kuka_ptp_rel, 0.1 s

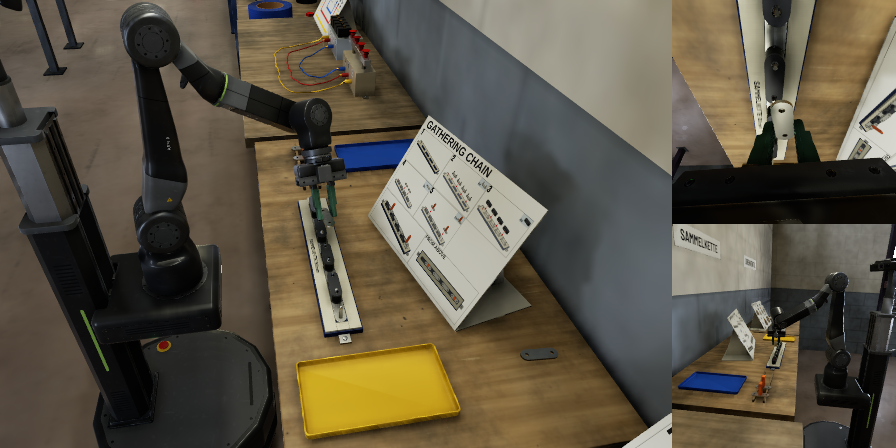R joints -12 15 105 -30 64 108, 448 -76 98, 8 -45 -89, 99 15 1, 23. Torso joints 346. Base. Camera 301 -1015 793, 14 78 -61, 98 -17 0

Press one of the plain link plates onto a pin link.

PTP_REL {A1 1.42, A2 0.41, A3 0.08, A4 0.24, A5 0.14, A6 1.44}
GRIP(0.0)
